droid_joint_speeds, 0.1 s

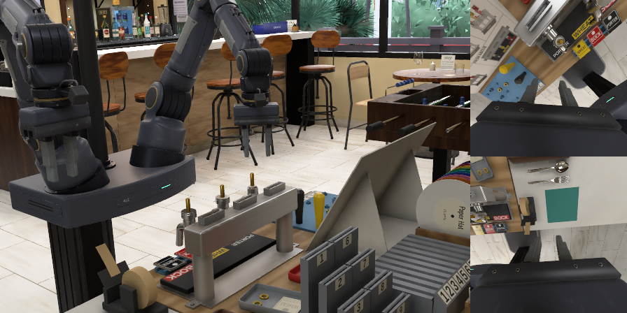R joints 1 15 -22 86 -14 73 -19, 430 -412 312, 0 0 -100, 0 -100 0, 30. L joints -13 26 2 104 -24 57 -21, 437 143 227, 0 -1 -100, -76 -64 0, 42. Torso joints 573. Base. Camera 1292 -952 579, -63 74 -25, 77 64 -4

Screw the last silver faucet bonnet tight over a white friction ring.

[0.00, 0.00, 0.00, 0.00, 0.00, 0.00, 0.00, 0.73, 0.06, -0.19, -0.51, 0.26, 0.15, -0.28, 1.45, 0.61, 0.000, 0.000, 0.000, 0.00]
